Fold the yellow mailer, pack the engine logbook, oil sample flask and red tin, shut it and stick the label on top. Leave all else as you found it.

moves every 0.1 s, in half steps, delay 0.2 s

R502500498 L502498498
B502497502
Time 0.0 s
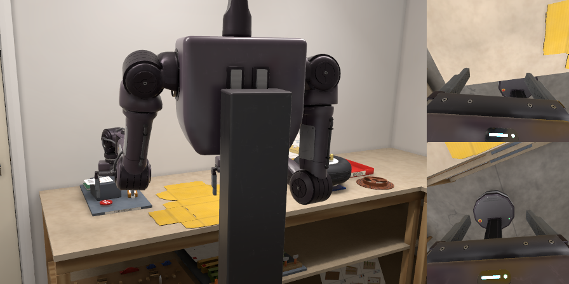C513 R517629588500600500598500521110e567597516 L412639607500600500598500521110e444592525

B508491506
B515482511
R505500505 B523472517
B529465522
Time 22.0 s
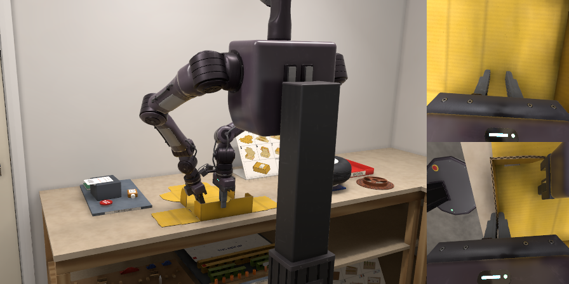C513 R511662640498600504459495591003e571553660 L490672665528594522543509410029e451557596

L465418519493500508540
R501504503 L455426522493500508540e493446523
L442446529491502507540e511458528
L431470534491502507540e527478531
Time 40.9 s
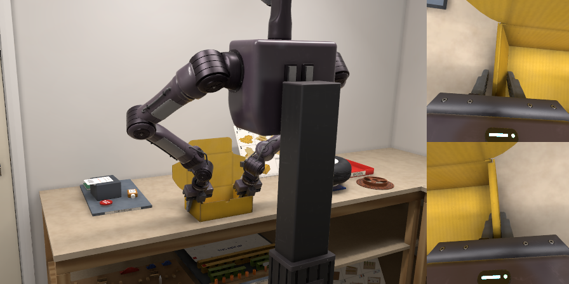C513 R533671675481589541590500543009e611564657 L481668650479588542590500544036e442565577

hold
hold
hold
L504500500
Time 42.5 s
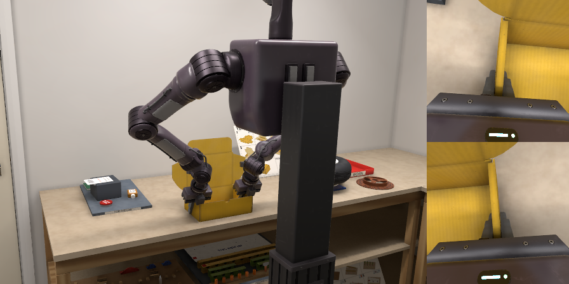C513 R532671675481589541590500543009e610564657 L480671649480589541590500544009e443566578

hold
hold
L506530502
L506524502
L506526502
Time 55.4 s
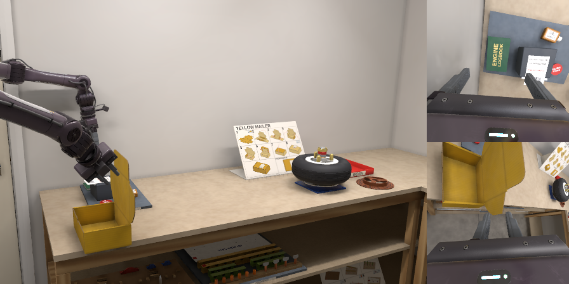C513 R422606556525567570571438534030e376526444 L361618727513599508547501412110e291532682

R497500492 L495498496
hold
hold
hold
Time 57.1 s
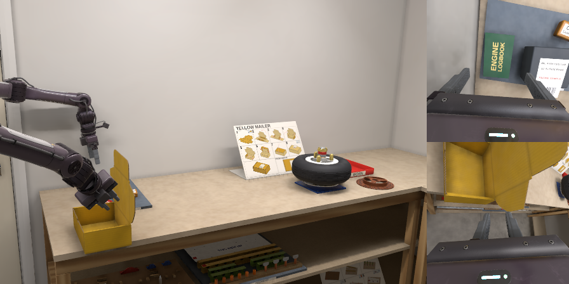C513 R422627555525567570571438534030e376545444 L360640727513599508547501412110e291551682

R498520499e500534500 L499518497e504532500
R499506497 L499506497
hold
hold
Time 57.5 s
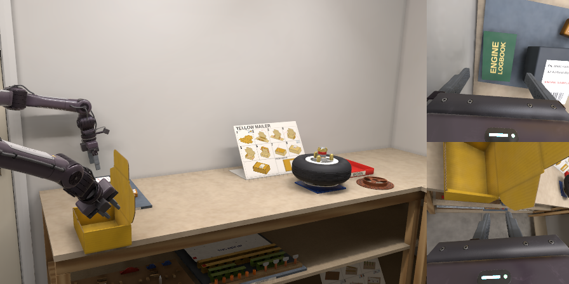C513 R422633555525567570571438534030e376553444 L360646727513599508547501412110e291559682

hold
R498502499
L499508497501500498500
L500532500503500493500
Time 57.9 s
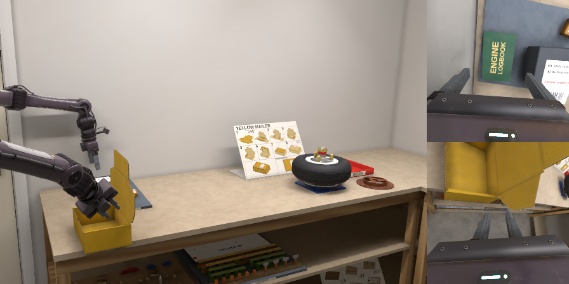C513 R422633555525567570571438534030e375553444 L360645727513599508547501412110e291559682

L501554503507500488500
L505562504508502484500
L506554502506502485500
L500530500
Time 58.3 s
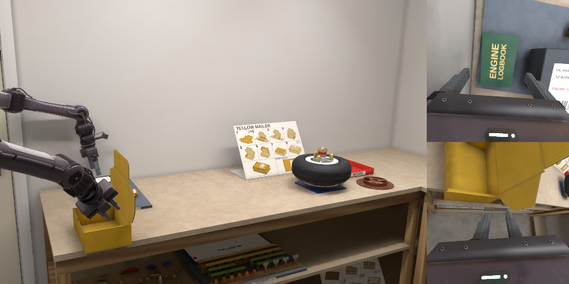C513 R422633555525567570571438534030e376553444 L361654727519598511547501412110e289562682

hold
L499498497503500499500
hold
L499498497500500500500
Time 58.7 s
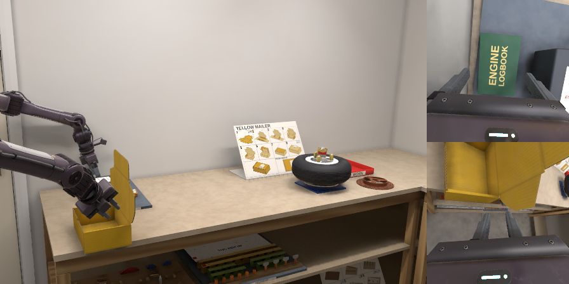C513 R422633555525567570571438534030e376553444 L362660728524596513547500412110e287565682

hold
hold
hold
hold
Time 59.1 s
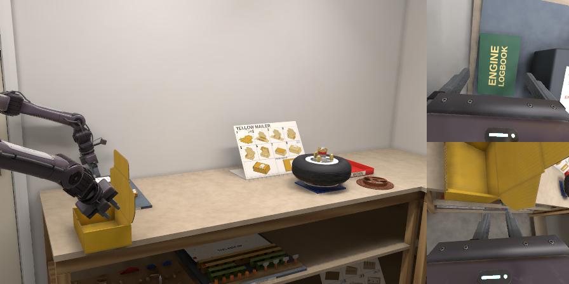C513 R422633555525567570571438534030e376553444 L362660728524596513547500412110e286565681

hold
L499496497
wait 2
L506520502
L513542505
L513546505
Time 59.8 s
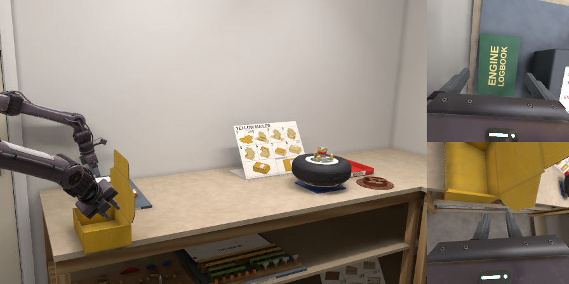C513 R422633555525567570571438534030e376553444 L362660728524596513547500412110e286565682

L509536504500500500477
L504520501
hold
hold
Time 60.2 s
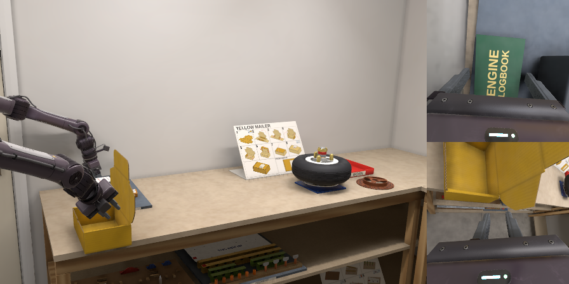C513 R422633555525567570571438534030e376553444 L365669729524596512547500412110e293570680

L497498497
hold
hold
L499498497500500500494
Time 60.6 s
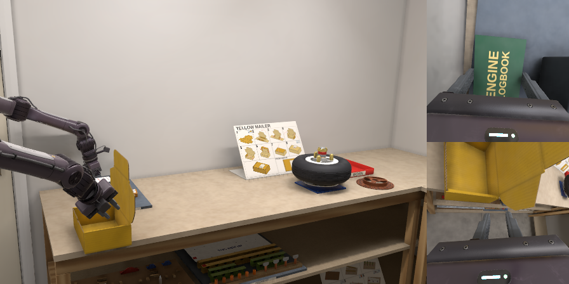C513 R421633555525567570571438534030e376553444 L365670729524596513547500412091e294570680

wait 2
R499494497 L499494497
R499484497e504486501 L499482497e506482500
R498468499e505470504 L498466499e506466500
R499452497e502462501 L498452499e502460501
R497458497e502466501 L497454497e500464500
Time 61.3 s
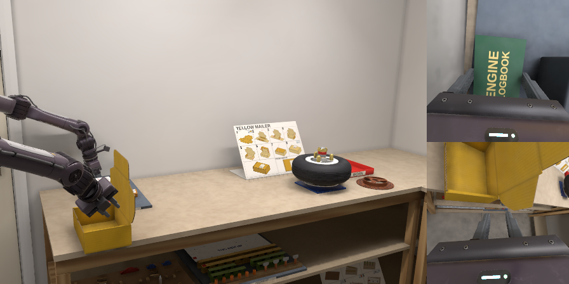C513 R422631555525567570571438534030e375552444 L365667729524596513547500412091e294569680

R499464497e503470503 L497462497e503470499
R499472497e507472505 L499470497e508474497
R499470497e505470504 L501468498e508472497
R498468499e505470504 L498466499e505470498
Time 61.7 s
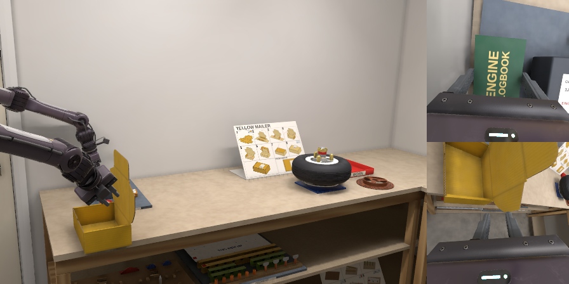C513 R421622555525567570571438534030e375545443 L365659729524596513547500412091e293560680

R498468499e505470504 L496468499e505470498
R497470497e505470504 L497468497e505470498
R499468497e505468504 L499466497e507470498
R501468498e505470504 L499466497e507470498
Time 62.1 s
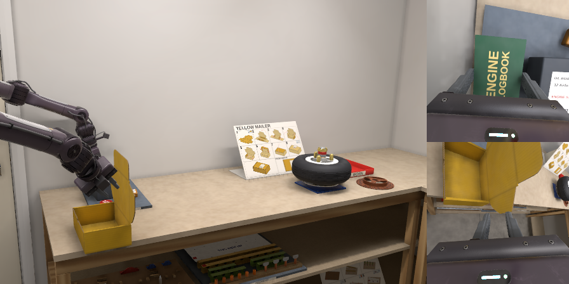C513 R421615555525567570571438534030e375538443 L365652729524596513547500412091e293554680

R499472497e507472505 L499470497e508472497
R497482497e510472506 L499480497e510478495
Le511490494
hold
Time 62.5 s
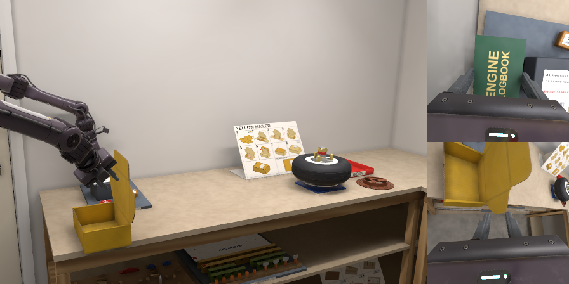C513 R422609555525567570571438534030e375531443 L365646729524596513547500412091e293547680

hold
R498498499
L498494499
L501496475502508501500
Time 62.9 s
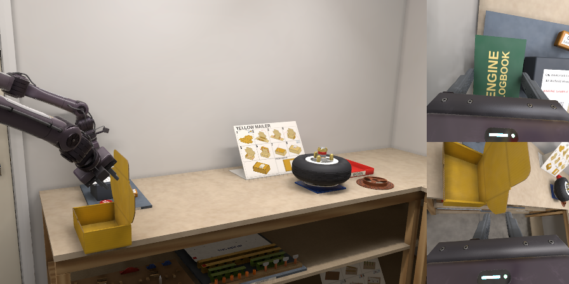C513 R422609555525567570571438534030e376528444 L365646729524596513547500412091e294545680

L506496434501522503500
L509496405500532504500
L508496396500534504500
L508496396500534504500
